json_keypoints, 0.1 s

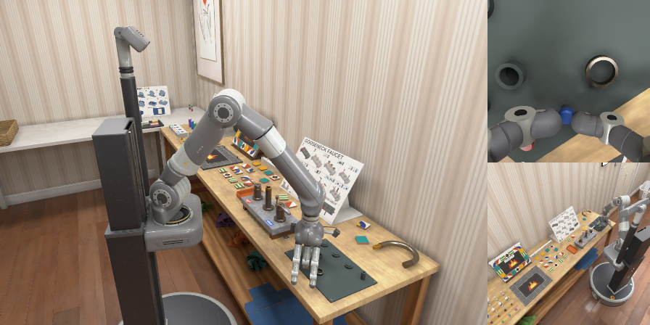R 530 -176 22, 0 0 -100, -43 -90 0, 8, tips 0 -19 158, 30 119 161, 0 13 160, -30 119 162. Base. Camera 159 -1099 822, 14 91 -39, 99 -16 -1
{"arm": {"points": [530.1, -176.6, 142.1, 536.2, -163.6, 22.2, 524.0, -189.2, 22.1], "thumb": [0.0, -19.1, 158.0], "index": [30.3, 119.4, 161.4], "middle": [0.0, 12.6, 159.8], "ring": [-30.3, 118.9, 162.0]}, "base": [0.0, 0.0, 0.000]}

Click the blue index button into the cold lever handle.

{"arm": {"points": [530.2, -176.6, 150.0, 534.4, -167.4, 30.0, 525.9, -185.5, 30.0], "thumb": [0.0, -16.0, 156.2], "index": [30.3, 111.4, 167.4], "middle": [0.0, 8.1, 157.8], "ring": [-30.3, 110.8, 168.0]}}
